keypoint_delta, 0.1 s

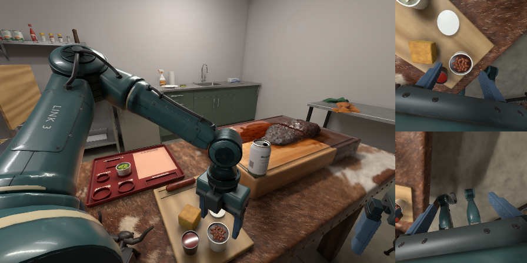R 303 265 129, 0 100 0, 80 0 -61, 110. L 53 359 279, -1 100 1, 80 1 -61, 78. Base. Camera 454, 0 39 92, 100 0 0

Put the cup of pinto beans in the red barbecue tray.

R500500500 L500523500496500503504500497 B500500500
